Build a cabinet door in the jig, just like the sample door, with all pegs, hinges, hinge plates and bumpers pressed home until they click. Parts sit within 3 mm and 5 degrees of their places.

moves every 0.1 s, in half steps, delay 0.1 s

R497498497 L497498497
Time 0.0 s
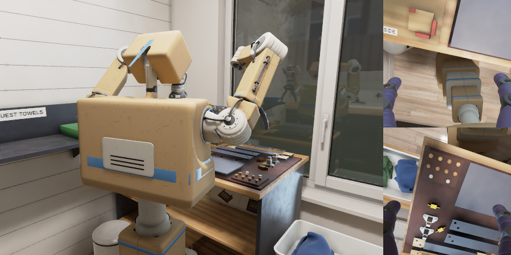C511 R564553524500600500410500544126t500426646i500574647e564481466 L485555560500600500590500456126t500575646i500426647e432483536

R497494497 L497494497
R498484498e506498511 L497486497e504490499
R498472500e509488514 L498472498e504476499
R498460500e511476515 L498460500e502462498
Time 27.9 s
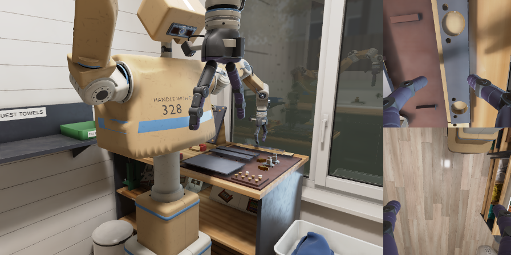C511 R514520366500600500566500576126t500426646i500574647e460452379 L607596620500600499567501574055t500537646i500464646e568497588

hold
hold
hold
L498508500
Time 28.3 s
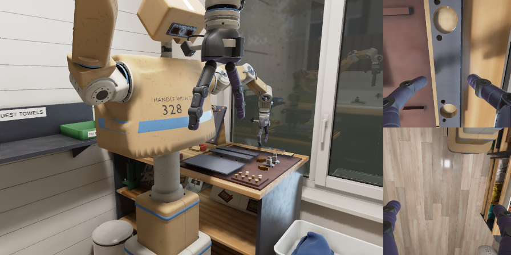C511 R513520366500600500566500576126t500426646i500574647e460451379 L609597620500600500565500576055t500537646i500464646e569498587

L500518500
L500524498
L498524500
L498520500
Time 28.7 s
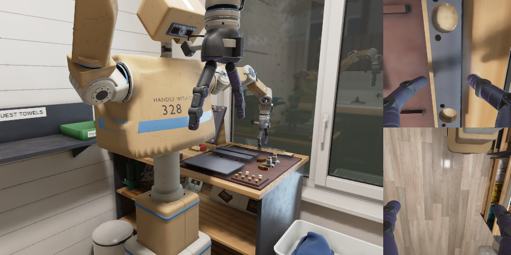C511 R513520366500600500566500576126t500426646i500574647e460451379 L609601620500600500565500576055t500537646i500464646e570501587

L496514499
hold
L496500499
hold
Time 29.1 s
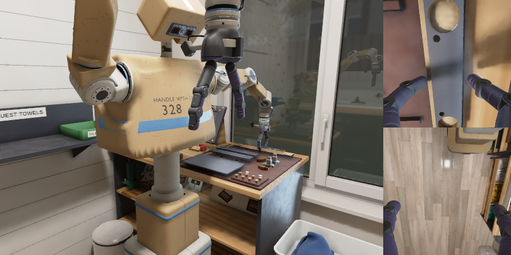C511 R513520366500600500566500576126t500426646i500574647e460451379 L609604620500600500565500576055t500537646i500464646e571503586

Lt500494500i500506500
Lt500497500i500501500
Lt500495499i500507499
Lt500496500i500505500
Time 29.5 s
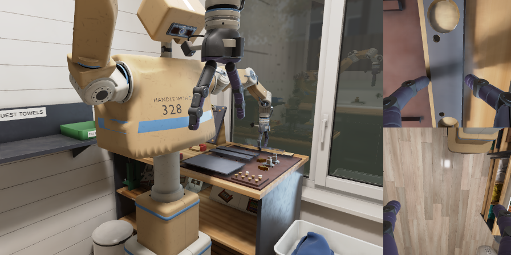C511 R513520366500600500566500576126t500426646i500574647e460451379 L609604620500600500565500576049t500533646i500467647e571503586

Lt500496500
Lt500496501i500504501
Lt500496500i500501500
Lt500498499i500503499
Lt500493498i500512497
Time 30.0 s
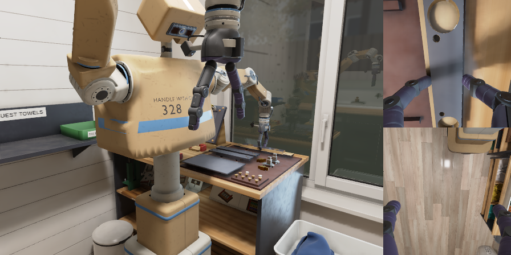C511 R513520366500600500566500576126t500426646i500574647e460451379 L609604620500600500565500576038t500528646i500472646e571503586

Lt500488496i500520494
Lt500486496i500522493
Lt500486496i500522493
hold
Lt500486496
hold
L498494500
L498482500
L495468497
L483456486500502500500
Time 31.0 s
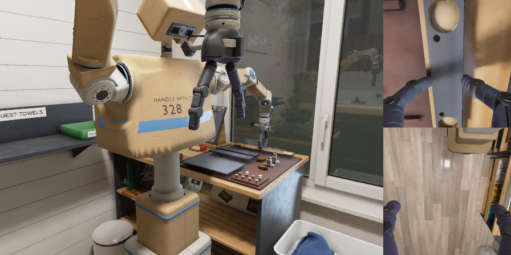C511 R513520366500600500566500576126t500426646i500574647e460451379 L609602620500600500565500576037t500527645i500473646e570501587

L470450469
L452450449500504500500
L437452429500506500500e432430522
L427454419498508500500e428438519
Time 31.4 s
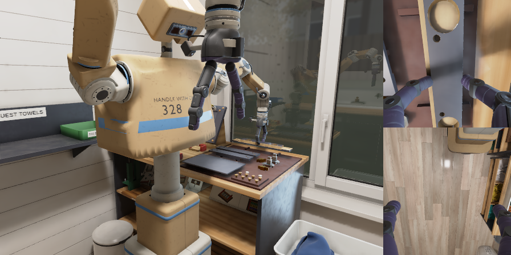C511 R513520366500600500566500576126t500426646i500574647e460451379 L603594613500600501567499574037t500527645i500473646e563491590

L424458414498508500500e430446514
L422464414498508502500
L423468410498508502500
L427474419498508502500
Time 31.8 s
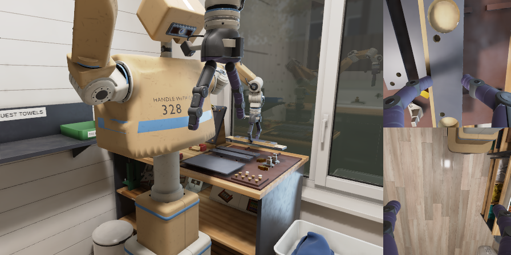C511 R513520366500600500566500576126t500426646i500574647e460451379 L588586596501600501571498570037t500527645i500473646e548478593

L436480427498506502500
L451490444498504502500
L465500462498504502500
L483502482
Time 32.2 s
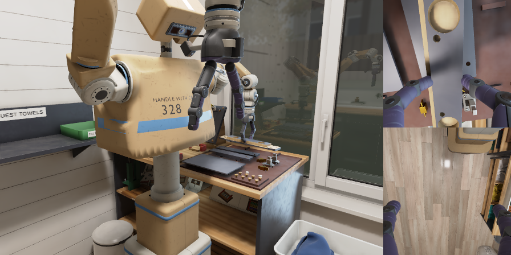C511 R513520366500600500566500576126t500426646i500574647e460451379 L577584582501600501574498567037t500527645i500473646e540473592

hold
L496496499
hold
B499500501
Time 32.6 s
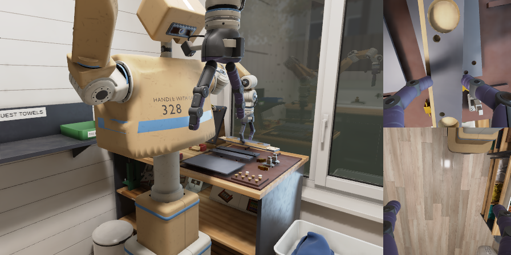C511 R513520366500600500566500576126t500426646i500574647e460451379 L576584581500600501575499567037t500527645i500473646e540473592

B494498510
B486494527
B476490545
B470487557
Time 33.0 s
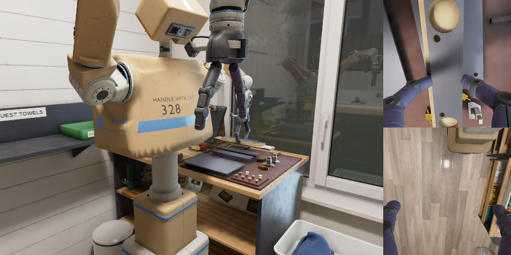C511 R516520371499600500560500580126t500426646i500574647e461451380 L563584589500600501570500572037t500527645i500473646e526472598

B467485562
B468486560
B474489549
B482493533
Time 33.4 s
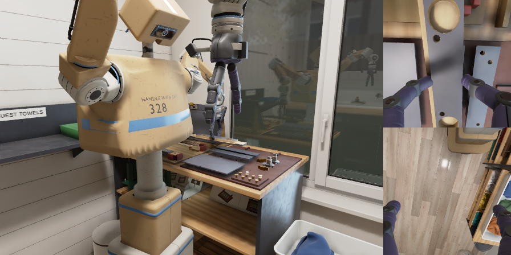C511 R518519382500600500548500588126t500426646i500574647e464451382 L533584604501600500558499581037t500527645i500473646e500472606

B491497517
B491501517
B485503530
B476505547
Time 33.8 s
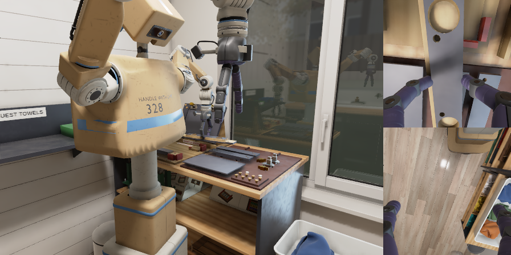C511 R523520388499600500540500592126t500426646i500574647e467451385 L519584611500600501552499586037t500527645i500473646e481473613

B471506558
B468506563
B471506559
B477505547
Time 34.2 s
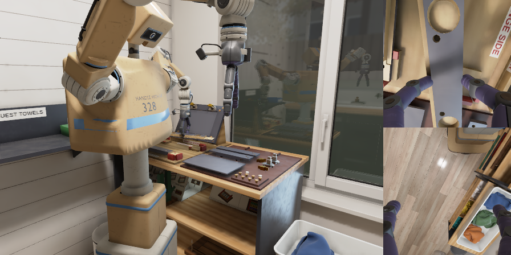C511 R525519407500600500526500596126t500426646i500574647e471451393 L488584627500600500538500592037t500527645i500473646e456473620

B485503530
L503496495
hold
hold
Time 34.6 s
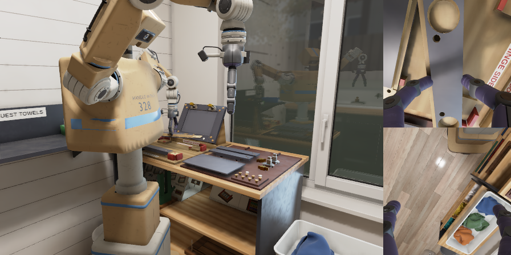C511 R527520414500600500519500598126t500426646i500574647e475452399 L474584631500600501532499595037t500527645i500473646e438473624

hold
hold
hold
hold
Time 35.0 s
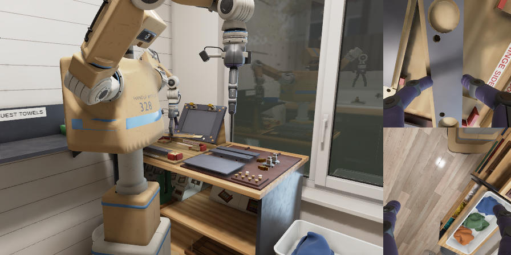C511 R527520414500600500519500598126t500426646i500574647e475451399 L475584631500600501532499595037t500527645i500473646e438473624

hold
hold
hold
L499488514500506500500
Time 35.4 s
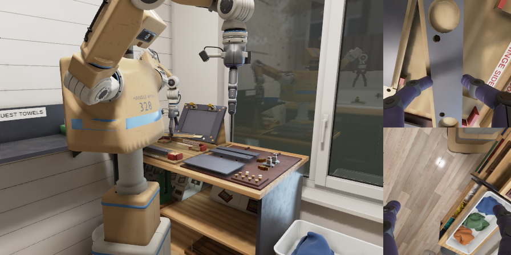C511 R527520414500600500519500598126t500426646i500574647e475451399 L475584631500600501532499595037t500527645i500473646e438473624

L503484533500516500500
L512498560500528500500
L522522578500538500500
L531540582500540500500
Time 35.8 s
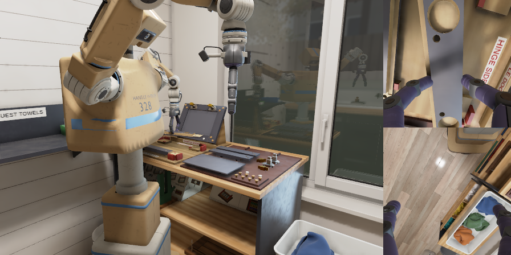C511 R527520414500600500519500598126t500426646i500574647e475451399 L477584640500600500544500590037t500527645i500473646e440473624

L536546573500538498500
L526540549500528498500
L517530526502516498500
L506514509502506500500
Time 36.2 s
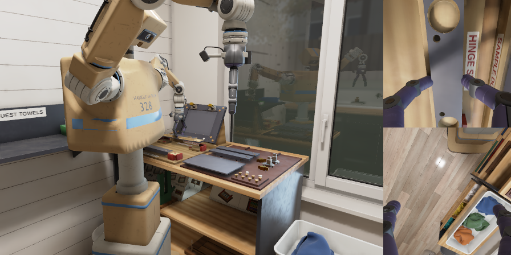C511 R527520414500600500519500598126t500426646i500574647e474451399 L484594654500600499564501576037t500527645i500473646e452482630

L502502502502502500500
hold
hold
L500506500
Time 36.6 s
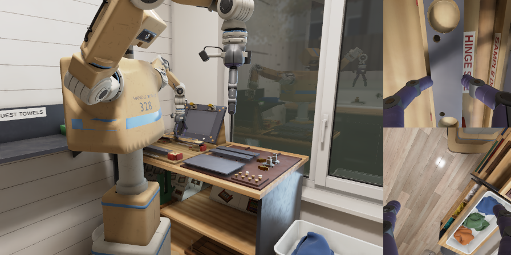C511 R527520414500600500519500598126t500426646i500574647e474451399 L484595654500600500565500576037t500527645i500473646e453483631

L504514501
L502518500
L500514500
L498512500
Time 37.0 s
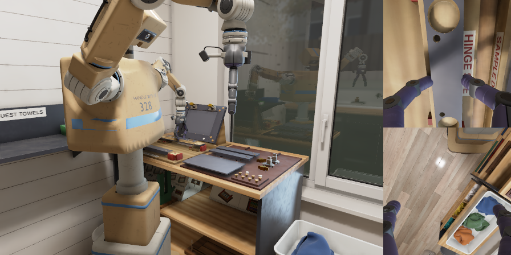C511 R527520414500600500519500598126t500426646i500574647e474451399 L485599654500600500565501576037t500527645i500473646e455485631

L498512498
L498512498
L497510497t500490497i500516495
L497506497t500496499i500506499
